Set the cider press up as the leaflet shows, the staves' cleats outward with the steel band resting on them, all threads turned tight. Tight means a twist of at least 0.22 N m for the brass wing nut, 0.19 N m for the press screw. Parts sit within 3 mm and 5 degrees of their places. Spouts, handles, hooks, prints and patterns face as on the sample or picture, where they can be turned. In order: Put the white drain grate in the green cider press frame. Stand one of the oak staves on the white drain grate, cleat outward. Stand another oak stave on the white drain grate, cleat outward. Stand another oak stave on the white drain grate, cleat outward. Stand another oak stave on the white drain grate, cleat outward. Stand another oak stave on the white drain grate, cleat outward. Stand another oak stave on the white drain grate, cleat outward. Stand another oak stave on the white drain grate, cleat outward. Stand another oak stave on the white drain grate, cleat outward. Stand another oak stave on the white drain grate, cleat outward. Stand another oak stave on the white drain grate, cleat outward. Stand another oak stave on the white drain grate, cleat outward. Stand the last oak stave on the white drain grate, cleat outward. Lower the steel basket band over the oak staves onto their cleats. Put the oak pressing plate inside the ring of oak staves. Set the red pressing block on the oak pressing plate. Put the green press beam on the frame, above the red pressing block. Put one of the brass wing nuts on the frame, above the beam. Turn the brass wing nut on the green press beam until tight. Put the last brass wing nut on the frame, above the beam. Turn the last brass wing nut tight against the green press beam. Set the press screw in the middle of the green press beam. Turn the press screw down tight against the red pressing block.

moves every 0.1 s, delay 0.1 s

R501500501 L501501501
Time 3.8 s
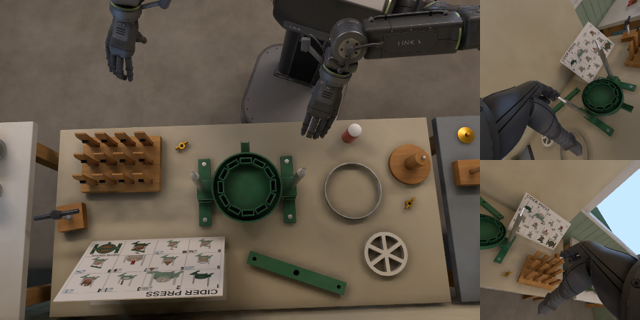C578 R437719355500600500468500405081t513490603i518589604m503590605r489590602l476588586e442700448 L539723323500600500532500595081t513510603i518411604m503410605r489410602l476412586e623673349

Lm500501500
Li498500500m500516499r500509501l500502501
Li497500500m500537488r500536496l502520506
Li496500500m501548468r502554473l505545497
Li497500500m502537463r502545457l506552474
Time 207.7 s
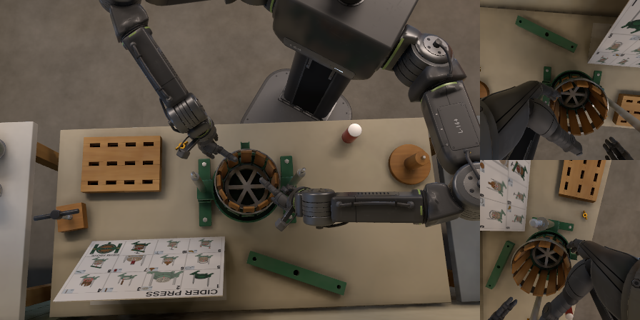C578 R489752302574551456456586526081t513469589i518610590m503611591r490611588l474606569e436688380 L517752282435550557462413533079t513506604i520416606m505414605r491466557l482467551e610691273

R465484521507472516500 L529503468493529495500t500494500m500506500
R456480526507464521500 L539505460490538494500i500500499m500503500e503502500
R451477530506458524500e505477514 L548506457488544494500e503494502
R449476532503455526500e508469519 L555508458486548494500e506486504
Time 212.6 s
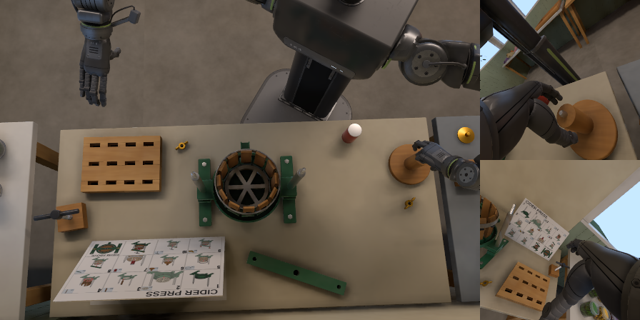C578 R422725345498599490483489402081t513469589i518610590m503611591r490611588l474606569e441714438 L638802314500600500554500416062t513498604i520423605m505423605r491466555l482467550e672699326

L500517501
L500509501
hold
hold
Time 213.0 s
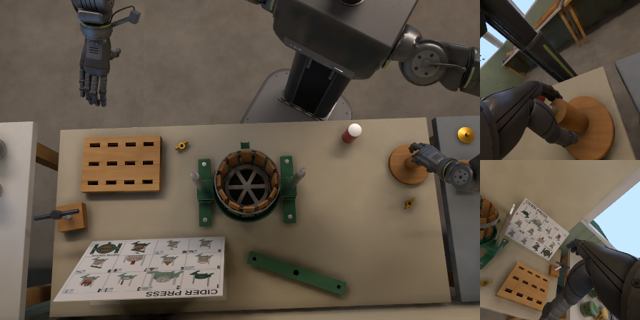C578 R422725345498599490483489402081t513469589i518610590m503611591r490611588l474606569e441714438 L638807314500600500553500416062t513498604i520423605m505423605r491466555l482467550e672701323

hold
Lt502486500i498511500m498509500
Lt501482501i499507501m497506502
Lt502477499i500511500m498511498
Lt502479498i501511499m499511498
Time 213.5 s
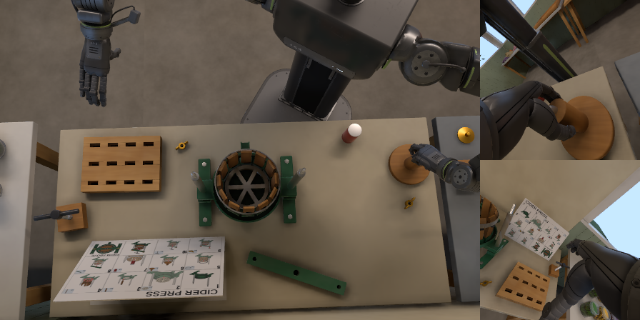C578 R422725345498599490483489402081t513469589i518610590m503611591r490611588l474606569e441714438 L638807314500600500553500416040t514483605i519431606m503430606r491466555l482467550e672701323

Lt502478496i501511499m500511498
Lt501479496i501511499m500511498
Lt500478495
Lt498478495i500511499m501511497
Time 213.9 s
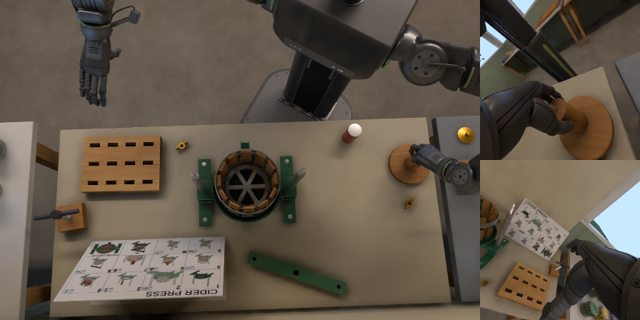C578 R422725345498599490483489402081t513469589i518610590m503611591r490611588l474606569e441714438 L638807314500600500553500415036t515481606i521432606m502432605r491466555l482467550e672701323

Lt497478495
hold
hold
hold
L500490500
